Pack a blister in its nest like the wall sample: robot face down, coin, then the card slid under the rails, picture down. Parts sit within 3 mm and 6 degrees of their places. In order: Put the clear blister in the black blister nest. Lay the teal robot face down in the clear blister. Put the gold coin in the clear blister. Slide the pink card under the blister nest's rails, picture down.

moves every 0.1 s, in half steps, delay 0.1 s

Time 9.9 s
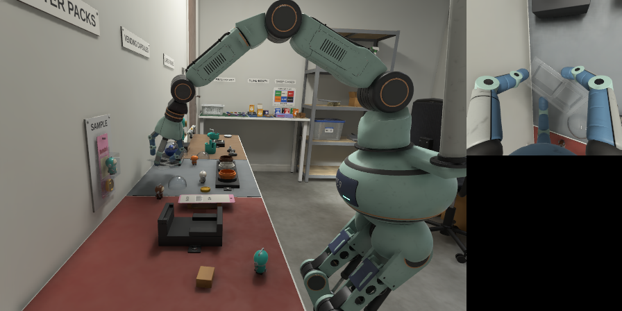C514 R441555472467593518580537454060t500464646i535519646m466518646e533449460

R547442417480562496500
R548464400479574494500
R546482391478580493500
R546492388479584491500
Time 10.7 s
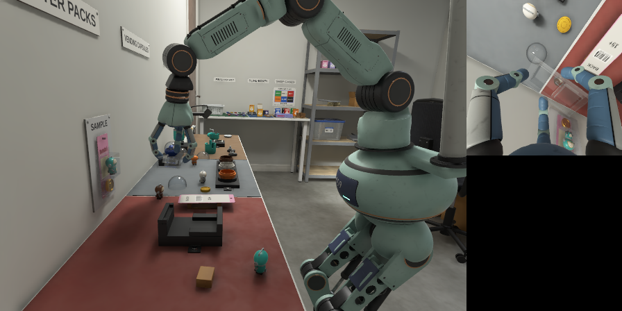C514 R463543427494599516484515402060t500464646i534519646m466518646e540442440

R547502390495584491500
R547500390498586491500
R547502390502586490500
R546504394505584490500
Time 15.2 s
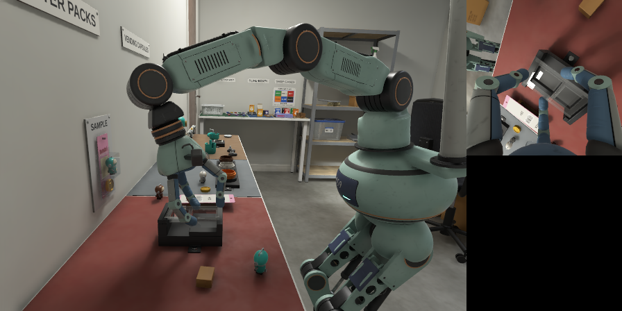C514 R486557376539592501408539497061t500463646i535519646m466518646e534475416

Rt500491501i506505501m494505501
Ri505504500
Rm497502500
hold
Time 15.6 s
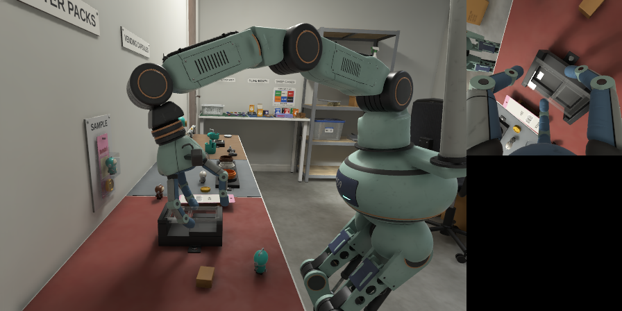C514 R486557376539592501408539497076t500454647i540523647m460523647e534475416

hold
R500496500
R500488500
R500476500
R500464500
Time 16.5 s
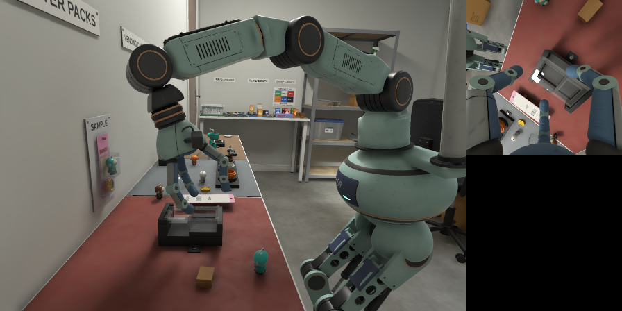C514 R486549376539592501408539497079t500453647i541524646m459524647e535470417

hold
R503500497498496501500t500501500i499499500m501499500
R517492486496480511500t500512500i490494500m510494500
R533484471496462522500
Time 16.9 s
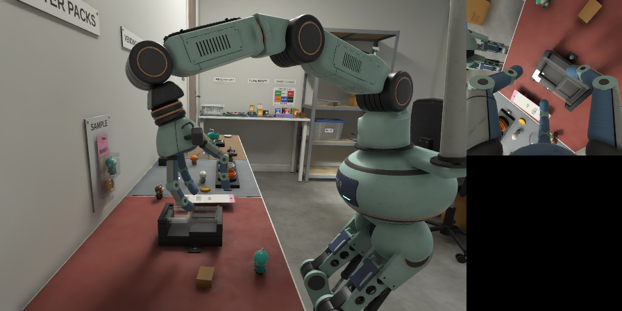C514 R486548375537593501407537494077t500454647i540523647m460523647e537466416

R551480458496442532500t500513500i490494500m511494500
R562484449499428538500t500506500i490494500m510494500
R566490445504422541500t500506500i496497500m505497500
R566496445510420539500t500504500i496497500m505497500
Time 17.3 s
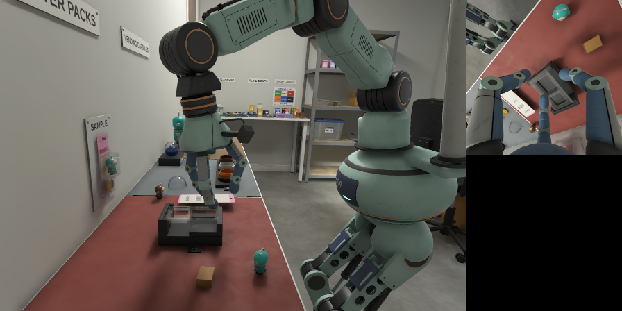C514 R496545366511599511414515451048t500468647i528516647m473516647e552446411

R566500445519420537500t500504499i497498499m504498499
R566504445525422534500t500505498i493497498m507496498
R566512445532424531500t500501500i499500500m501500500
R562520449536430529500t500499501
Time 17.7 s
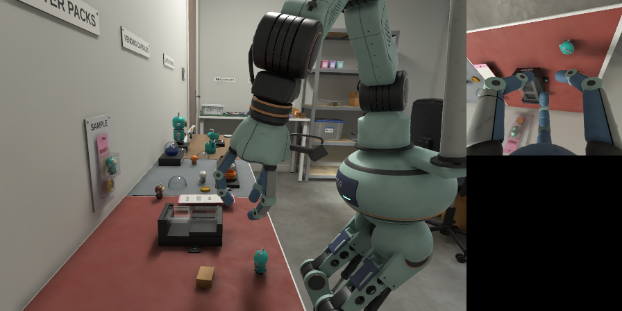C514 R510545354474594521455507411036t500474646i523513645m478513646e567440401

R551530455535444525500t500498501i502501501
R542536463531454518500m498501500
R529532475523468512500
R517524486515482508500
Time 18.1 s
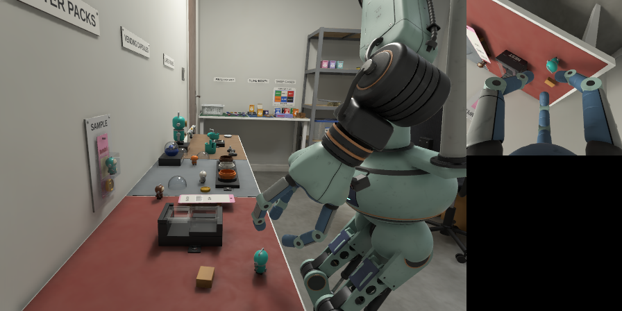C514 R519552345450582528491526404040t500472647i524514646m476514647e574446391

R508514493
R502506499501498502500
R498500501
hold
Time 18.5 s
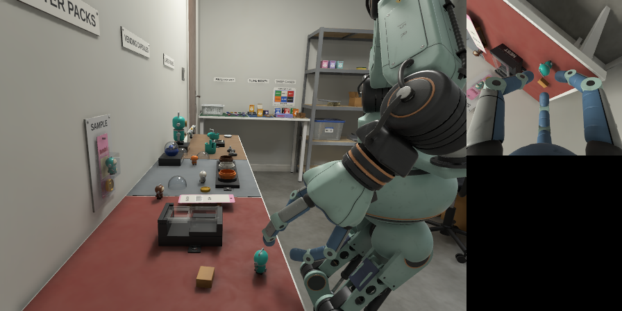C514 R521554344446580528495531405040t500472647i524514646m476514646e575448389

hold
hold
R488516508500496500500
R478532514500492500500
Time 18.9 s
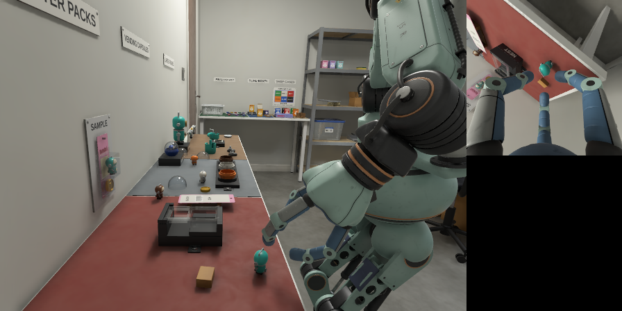C514 R520555344446580528496531405040t500472647i524514646m476514646e575448389

R472540517499492498500
R474538512499494498500
R481528509
R488516505
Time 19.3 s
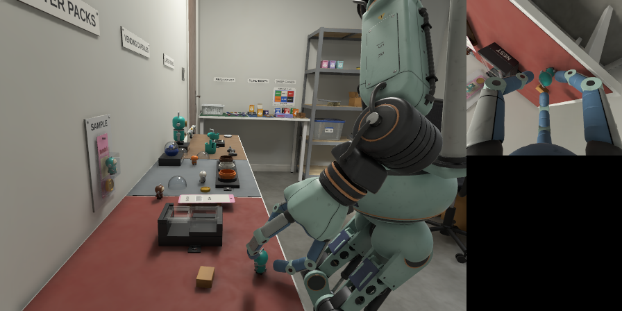C514 R515562347446580525500530405040t500472647i524514646m476514646e571450389

R494508502
hold
hold
hold
R500500500500506503500t500512500i490494500m510494500
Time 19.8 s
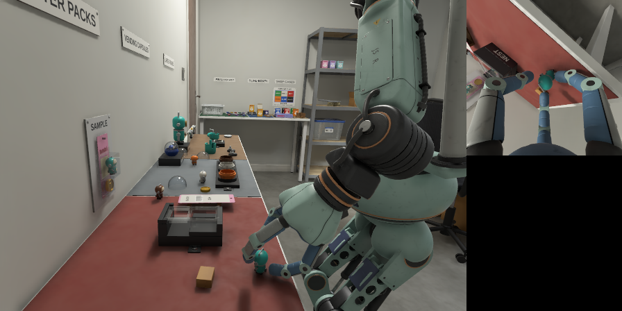C514 R514564348446580525500530405040t500472647i524514646m476514646e570452389

R502500499500512503500
Rt500513500i489494500m510494500
Rt500506500i493496500m507496500
Rt500503498i497498498m504498498
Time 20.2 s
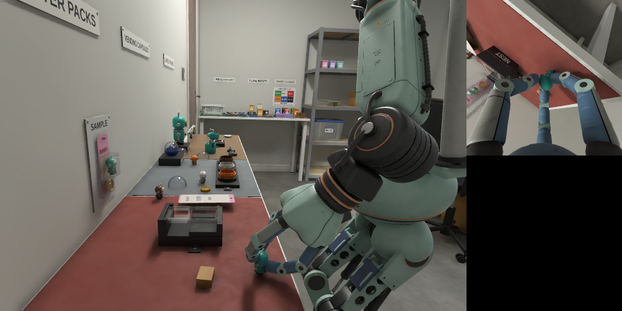C514 R514564347446579528495530405021t500483648i516510648m483510648e571453388

Rt500503497i496497496m505497496
hold
hold
Ri496498498m504498498
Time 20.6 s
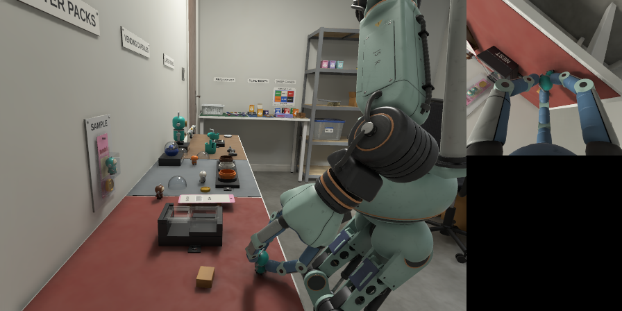C514 R514564347446579528495530405021t500483647i517510646m484510646e571453388

hold
R500496500500502500500
R498472501497504500500
R495446504493508501500
R488424513479526500500
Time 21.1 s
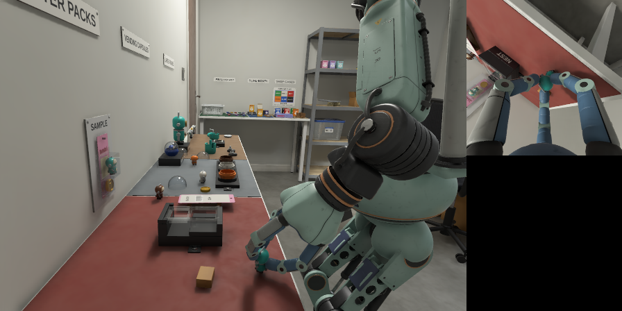C514 R514561347446580528494529405021t500483647i517510646m484510646e571452389

R477418523464548502500
R471438528456562501500
R471466531455566500500
R470480529457570500500
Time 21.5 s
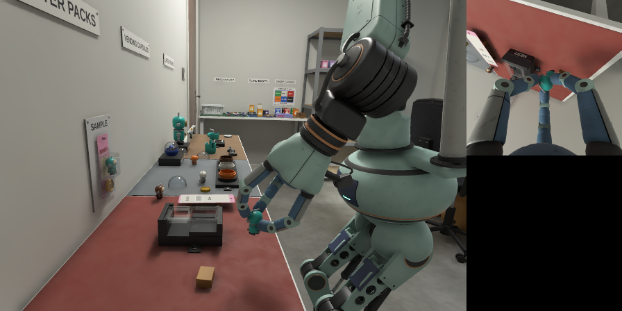C514 R510546352453585524464507407021t500483647i517510646m484510646e570440399

R470486529459572499500
R468492530460572497500
R469494532462572496500
R469498532466574495500
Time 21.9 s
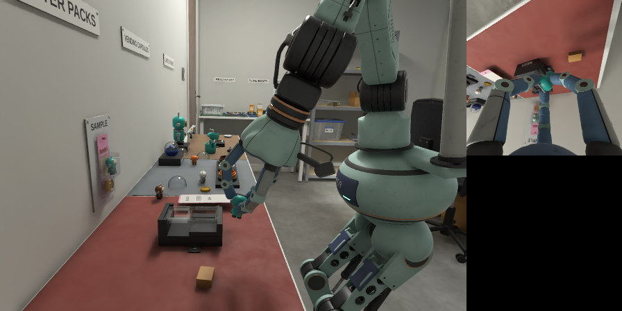C514 R503543359467593517418480447021t500483647i517510646m484510646e564435408

R470500529469576492500
R470500529472576492500
R471502531474576491500
R469502532475576490500
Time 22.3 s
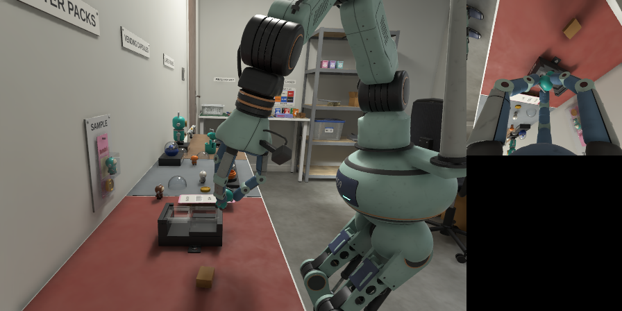C514 R497543365480597511402479505021t500483647i517510646m484510646e558436414

R470504529480576489500
R471508528482576489500
R473510526484572488500
R479510524489560488500
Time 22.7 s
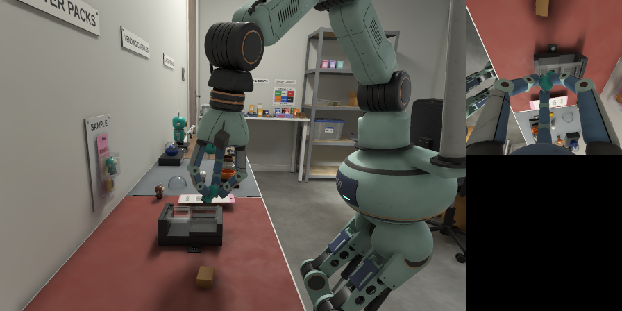C514 R491545371492600504421491561021t500483647i517510646m484510646e553438419

R482510519492548491500
R486508512495534494500
R492506509498520494500
R497504505499508498500
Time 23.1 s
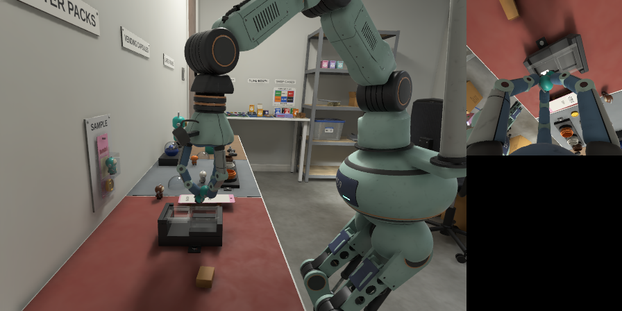C514 R488547375499600500445499583021t500483647i517510646m484510646e549441420

R498502501500502500500
R502500499500500500500
hold
hold
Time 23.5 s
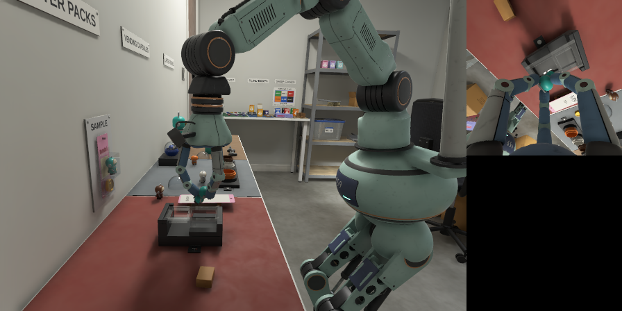C514 R488547375500600500446500584021t500483647i517510646m484510646e549441420

hold
R497520500500504500500
R494538500502508499500
R494540500502506499500
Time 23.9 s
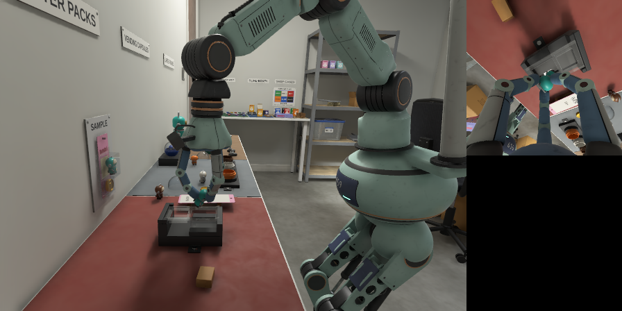C514 R487550375500600500448500585021t500483647i517510646m484510646e548442420

R497530500
R497522500
R497516500
R497508500
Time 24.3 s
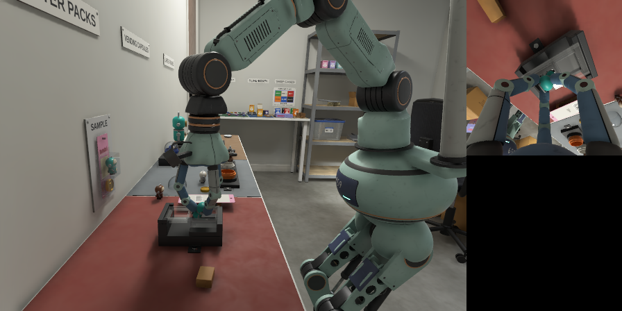C514 R486556375500600500450500586021t500483647i517510646m483510646e546447418

R500502500
hold
hold
Rt500503499i496499499m503498499
Rt500501500i499500500m501499500
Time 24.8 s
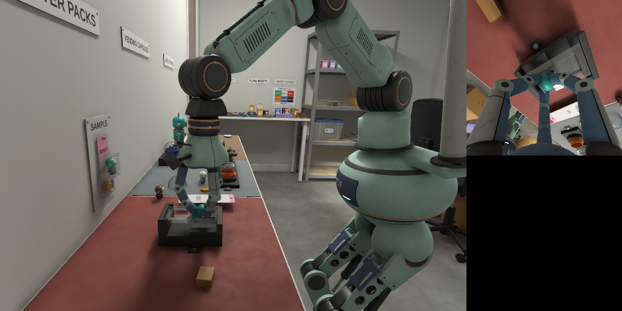C514 R486557375500600500450500586021t500483647i517510646m483510646e546447418

Rt500499500i501500500m499501500
Rt500497500i503501500m497502500
Rt500495500i505502500m496503500
Rt500493500i505503500m495503500
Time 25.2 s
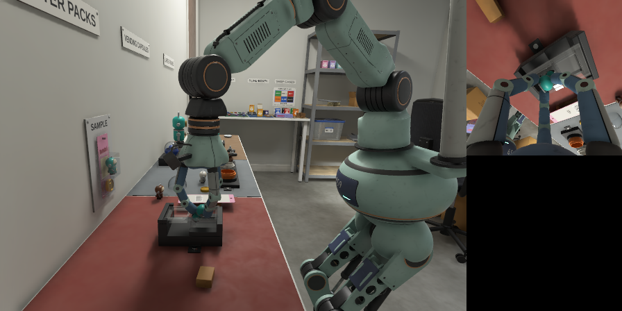C514 R486557375500600500450500586026t500481647i519511647m481511647e546447418

Rt500494500i503502500m497501500
Rt500494500i501501500m497501500
Rt500494501
R500494500t500494501m497502501
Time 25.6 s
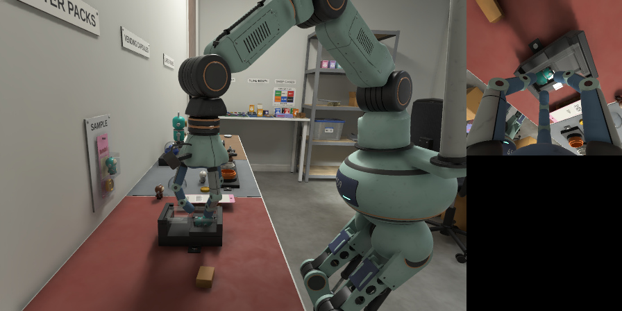C514 R486556375500600500450500586032t500477646i522513647m479512646e546447418

R500482500
R500466500t500499501m499501501
R500458500t500502500m501500500
R500464500
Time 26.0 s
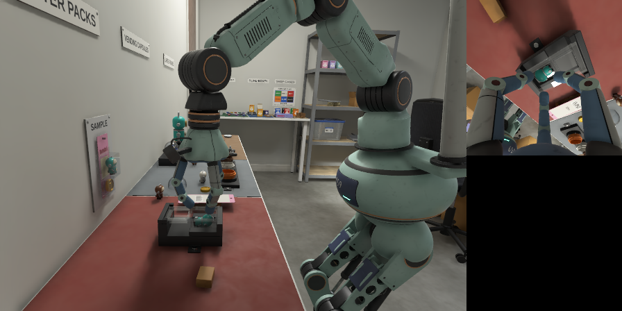C514 R486551375500600500450500586038t500472647i522513647m477513647e547444420

R500474500
R500486500t500501500
hold
hold
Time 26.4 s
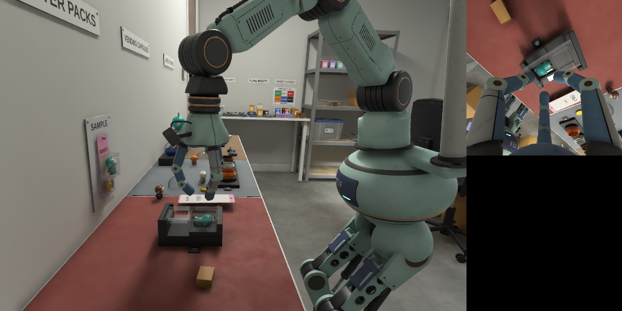C514 R486547376500600500450500586036t500474647i522513647m478513647e548442420

hold
R498506525500486500500t500495500i505503500m496502500
R495510555500468500500
R490514586500452500500m496502500
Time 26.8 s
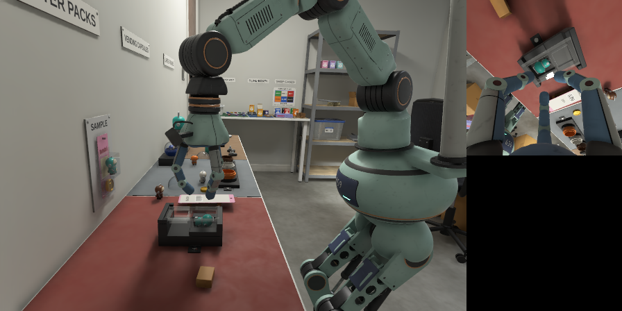C514 R486547379500600500443500582040t500472647i524514647m476514647e548441421

R489516603500442500500t500498500
R488518611500438500500
R489518613500436500500
R488518611501436502500
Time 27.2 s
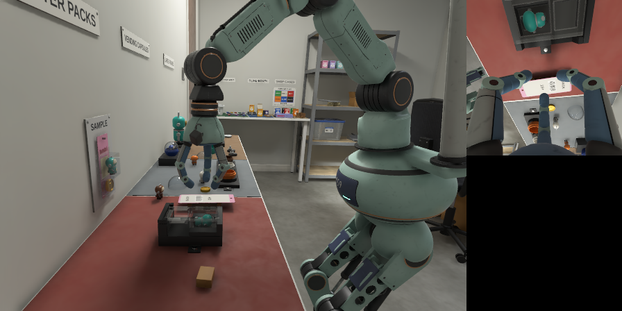C514 R484551404500600500411501546046t500469647i527516647m473515647e547436434

R490518610501436502500
R490516607501438502500
R490516601500442500500
R491514584502450499500
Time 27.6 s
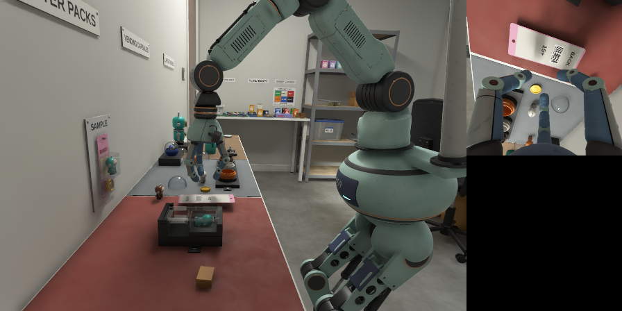C514 R482554425500600499400500507046t500469647i527516647m473515647e546434442

R493512568503460500500
R495508546501472502500
R498504528500482500500
R498502513
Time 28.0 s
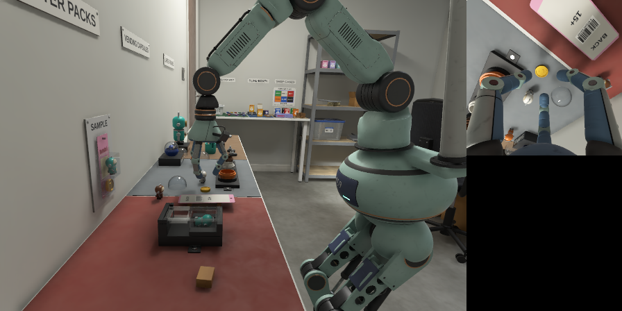C514 R481557438500600499402500479046t500469647i527516647m473515647e544435449

hold
R500500500
hold
R500500500
hold
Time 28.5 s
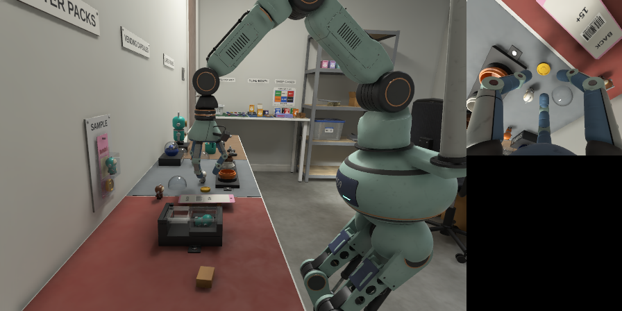C514 R481557439500600499402500479046t500469647i527516647m473515647e544435450

R500504500
R502520499501500502500
R503540497501498502500
R503548497
R503546497
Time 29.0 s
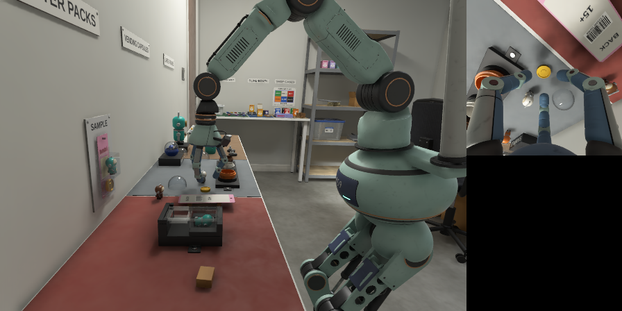C514 R481563439500600500403500478046t500469647i527516647m473515647e541438449

R502534499
R500522500
hold
hold
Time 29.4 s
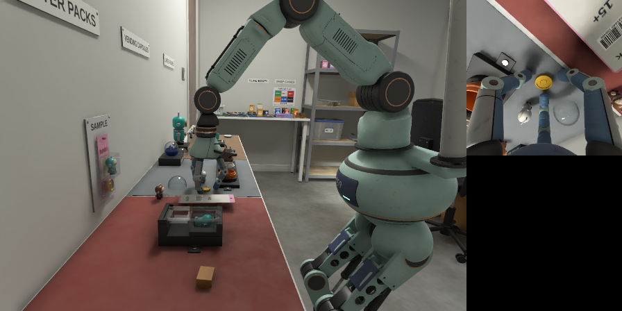C514 R481569438500600500403500478046t500469647i527516647m473515647e539441448

hold
Rt500512500i490494500m510494500
hold
Rt500512500i489494500m511494500
Rt500504499i497498499m503498499
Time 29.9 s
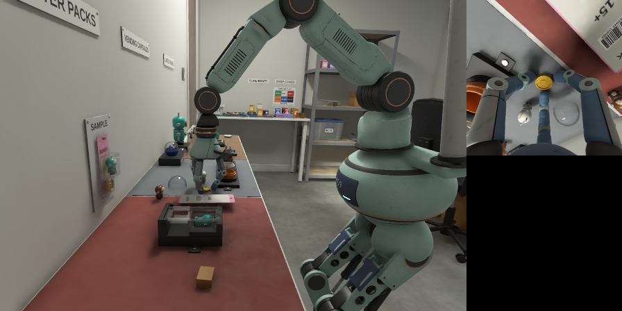C514 R481569438500600500403500478028t500479647i520511647m481511647e539441448

Ri496498497m504498497
Rt500502498i496498497m504498497
hold
R500502500
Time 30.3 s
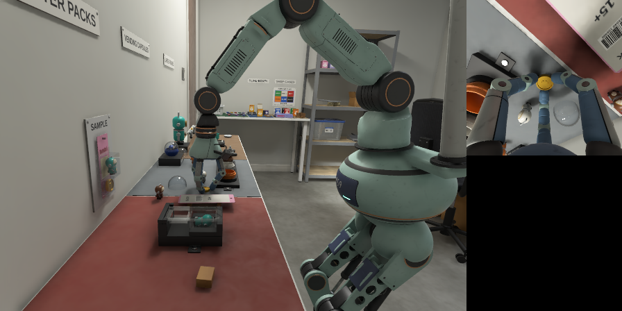C514 R481569438500600500403500478026t500480646i519511646m481511646e539441448

hold
hold
R500472494
R499444480500502500500
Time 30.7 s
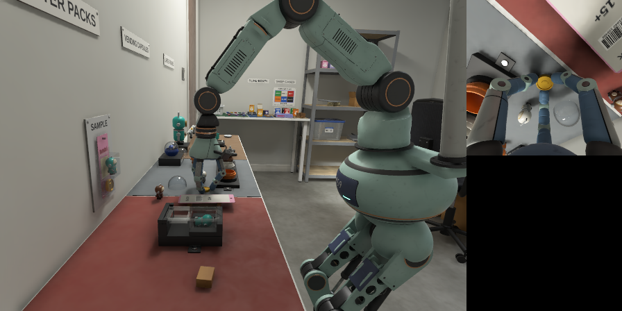C514 R482569438500600500403500478026t500480646i519511646m481511646e540440448

R495442443500506500500
R491458404502508499500
R488472383502508499500
R487478379500510500500
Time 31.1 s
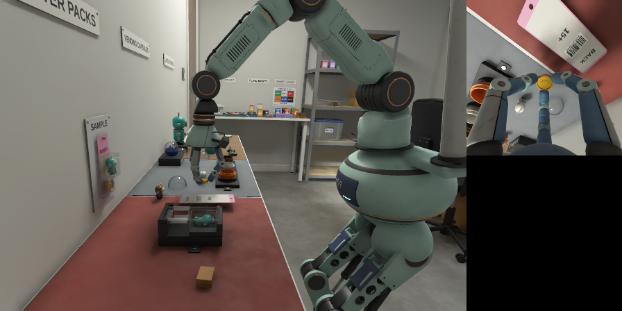C514 R480558424500600501402500482026t500480646i519511646m481511646e543438440

R489478377497510500500
R488478380497510500500
R488478383500510500500
R489480387500508500500
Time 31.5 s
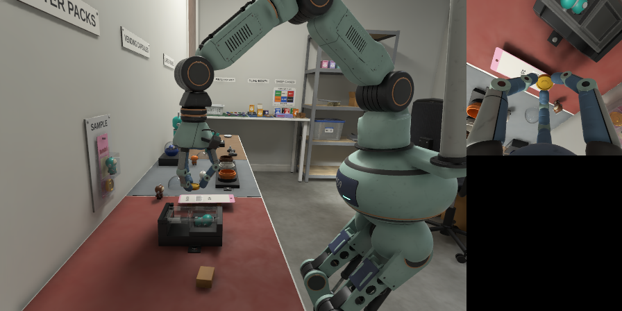C514 R477553397500600501401500490026t500480646i519511646m481511646e543444428

R492482403498508501500
R494486423497506500500
R495490446497504500500
R497494466
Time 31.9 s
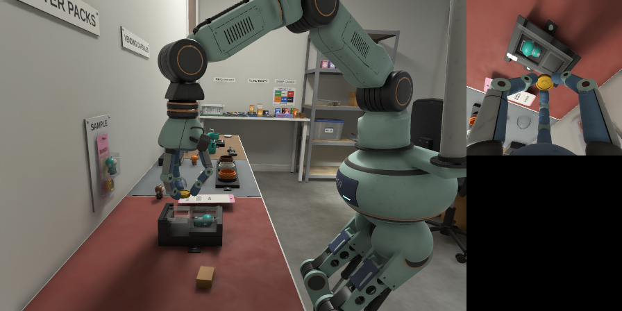C514 R475549378500600500400501495026t500480646i519511646m481511646e542451419

R498498486500502500500
R499498496
hold
hold
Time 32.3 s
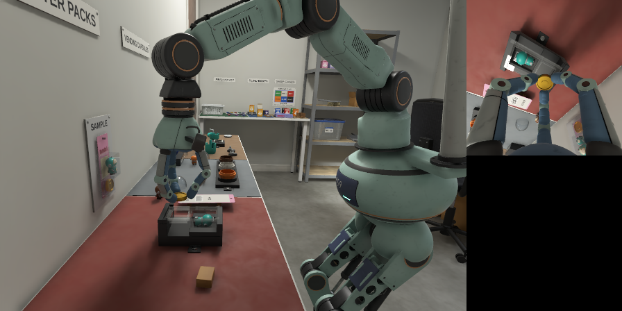C514 R475549375500600500400500496026t500480646i519511646m481511646e542453418

hold
R500516500498498501500
R500530500
R498530501
R498524501
